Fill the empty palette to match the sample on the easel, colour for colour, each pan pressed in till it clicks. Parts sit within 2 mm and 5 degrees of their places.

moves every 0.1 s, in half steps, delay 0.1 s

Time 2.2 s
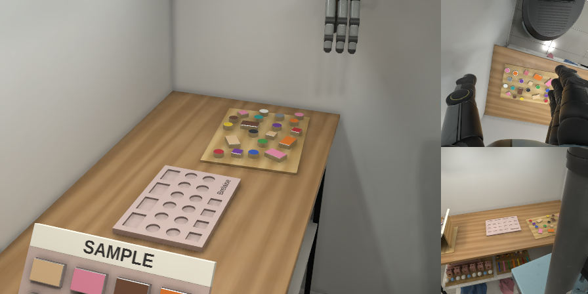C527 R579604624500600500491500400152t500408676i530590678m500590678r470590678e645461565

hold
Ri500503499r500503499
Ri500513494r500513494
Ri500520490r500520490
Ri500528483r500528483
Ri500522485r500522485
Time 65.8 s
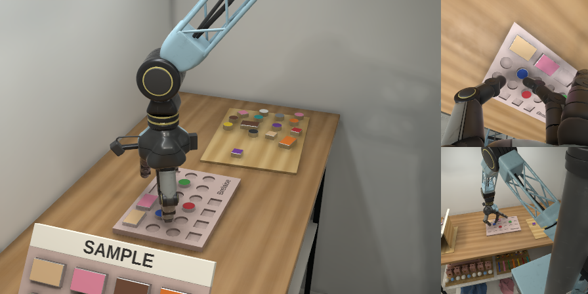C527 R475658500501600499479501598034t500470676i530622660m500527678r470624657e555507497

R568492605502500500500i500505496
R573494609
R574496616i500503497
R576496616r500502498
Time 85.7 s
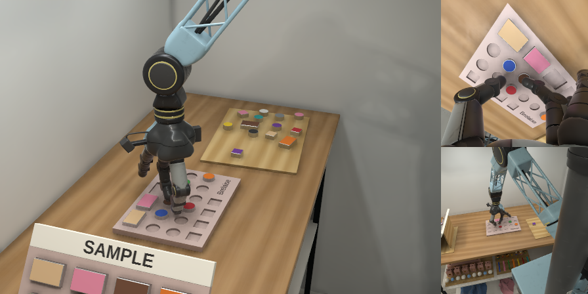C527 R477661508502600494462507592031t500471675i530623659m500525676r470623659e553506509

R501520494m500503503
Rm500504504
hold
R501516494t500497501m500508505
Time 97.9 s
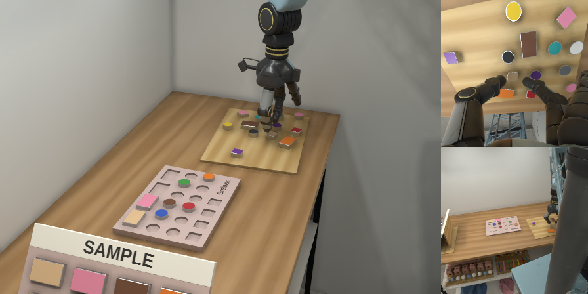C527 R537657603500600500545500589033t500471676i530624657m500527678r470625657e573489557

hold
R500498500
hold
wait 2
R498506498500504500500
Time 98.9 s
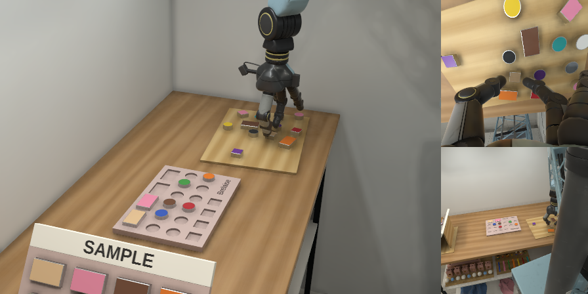C527 R537660602500600500549500587033t500471676i530624657m500527678r470625657e571491556

R498520498
hold
hold
hold
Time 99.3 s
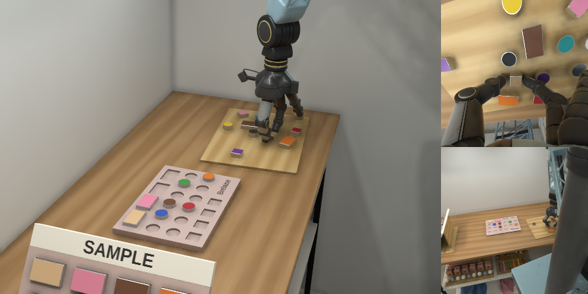C527 R537664601500600500550500587033t500471676i530624657m500527678r470625657e569493558

Rt500501500m500499500
Rt500505500m500496500
hold
Rm500496500
Rt500505500m500496500
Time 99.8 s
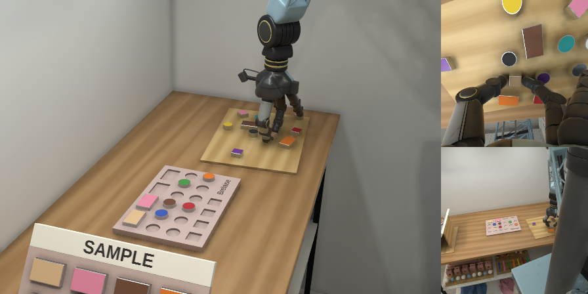C527 R537664601500600500550500587028t500473676i530624657m500524678r470625657e569493558

Rm500496500
Rt500500501m500500501
Rt500502499i500498502m500496498r500497502
Rt500503499i500494505m500495498r500493506
Rt500505499i500493506m500493498r500493506
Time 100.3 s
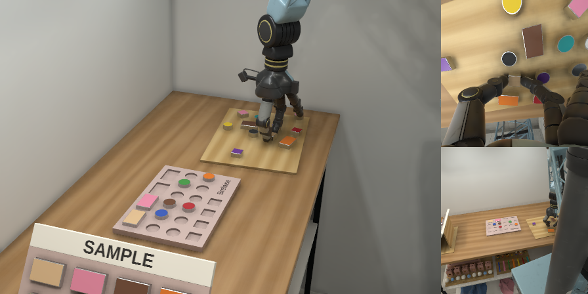C527 R537664601500600500550500587023t500475676i530624658m500522678r470623658e569493558

Ri500494505m500495499r500493506
Ri500493505r500492506
Rr500493505
R500500502i500495503
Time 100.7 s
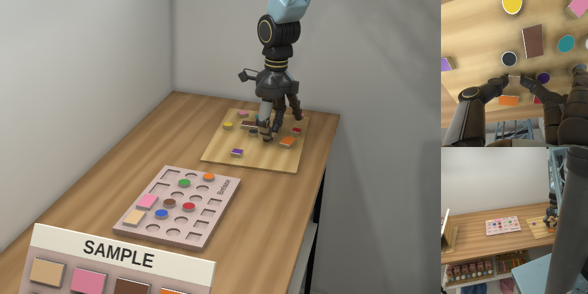C527 R537664601500600500550500587022t500476676i530615665m500522678r470614666e569493558

R500486502i500495503r500496503
R500472500
R497468491
R491476480i500498502r500499500
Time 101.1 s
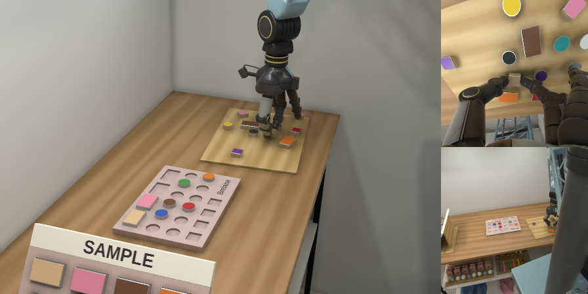C527 R537661601500600500550500587022t500476676i530610668m500522678r470609669e570491556

R479486456500498500500
R467492430500496500500
R457496404500494500500r500499500
R452500389500492500500
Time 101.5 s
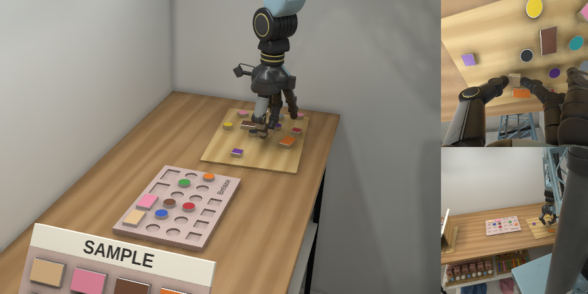C527 R532658590500600500548500587022t500477676i530608670m500522678r470609669e571489549

R449500382500492500500i500501499
R449500380500492500500
R447500382500492500500
R449502382498492500500i500499500
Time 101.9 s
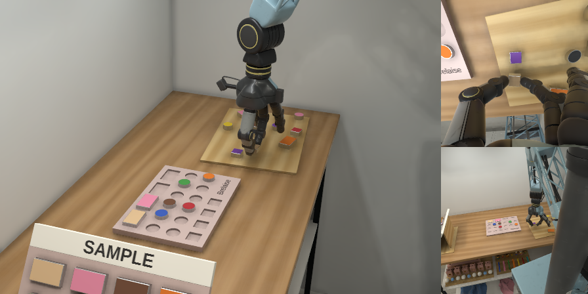C527 R522658566500600500544500590022t500477676i530609669m500522678r470607669e568489533

R449500382498492500500
R447500382500492500500
R447500382500492500500
R447500382500492502500
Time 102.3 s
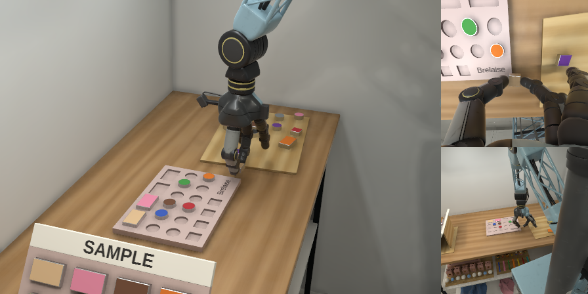C527 R511658542500600500538500592022t500477676i530607669m500522678r470607669e566491516

R448500384500492502500
R450500384498492502500
R455502395498492500500
R462502413500494500500
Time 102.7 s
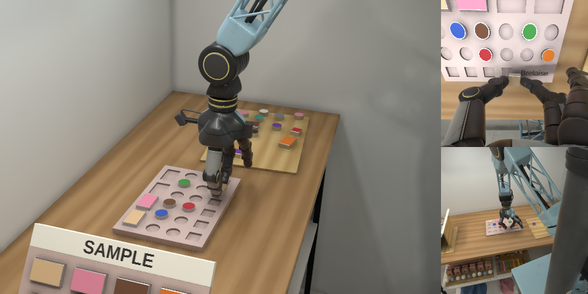C527 R501658518500600500533500594022t500477676i530607669m500522678r470607669e565494500

R472500439500496502500
R484498461
R492500485498498500500
hold
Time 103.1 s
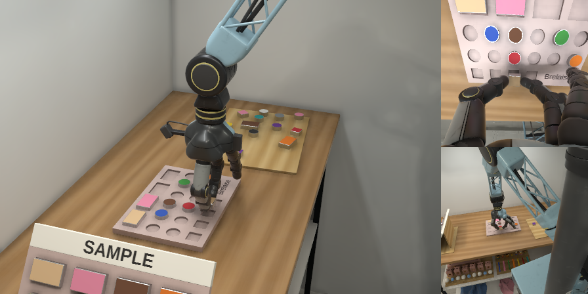C527 R496658506500600500531500595022t500477676i530607669m500522678r470607669e565497492

hold
hold
hold
hold
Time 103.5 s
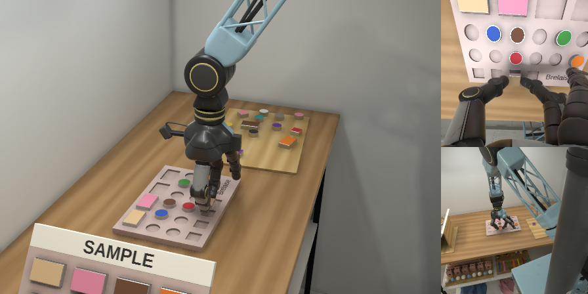C527 R496658506500600499530501595022t500477676i530607669m500522678r470607669e565498492

R500508500502498500500
R502516500502496500500
R502522500
R500522502t500503499m500496499
R500514502t500501500m500499500
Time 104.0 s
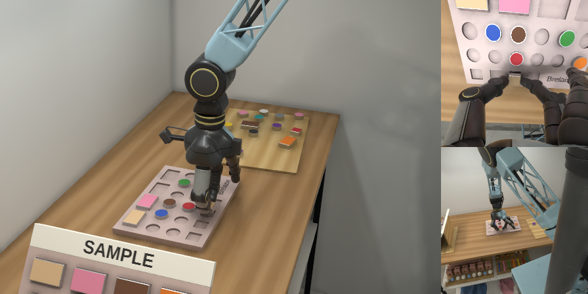C527 R496661506500600500529500596022t500477676i530607669m500522678r470607669e563499491

Rt500499500m500501500
hold
Rt500498500
Rt500498500m500501500
Rt500495500m500503499
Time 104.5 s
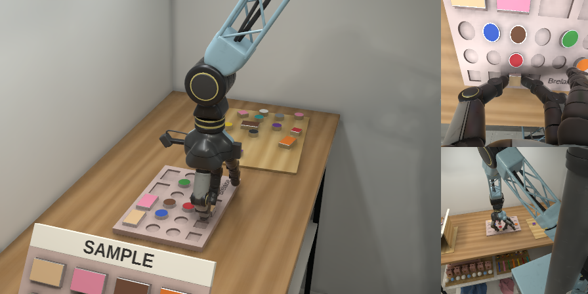C527 R496663506500600500529500596025t500476676i530608669m500524678r470607669e562500492

Rt500494500m500504499
Rt500494501m500503500
Rt500495500m500501500
Rt500496500
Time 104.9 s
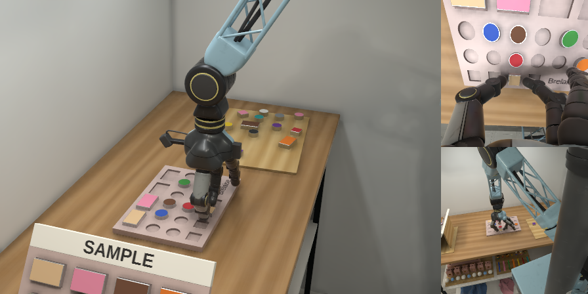C527 R496663506500600500529500596033t500471676i530608669m500527678r470607669e562500492

Rt500499500i500508495r500508495
R500498500t500501500i500510494r500510494
R500490500t500502500i500512492r500511493
R500482498t500502500i500509493r500509493
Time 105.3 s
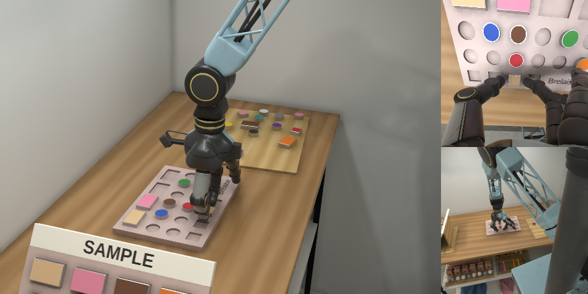C527 R496663506500600500529500596034t500469676i530616664m500527678r470615664e562500491

R496478485493500503500i500506495r500507494
R492482472487500504500
R490498476487500504500i500503497
R493516483
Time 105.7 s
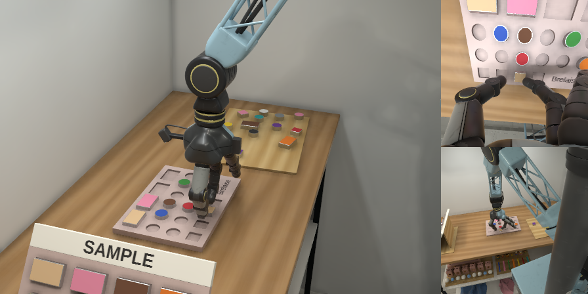C527 R495659502498600495529505596033t500471676i530623659m500527678r470623658e564497494

R497524491i500502498r500501499
R501520496498500500500i500504496
R501520496
Ri500504496m500499503
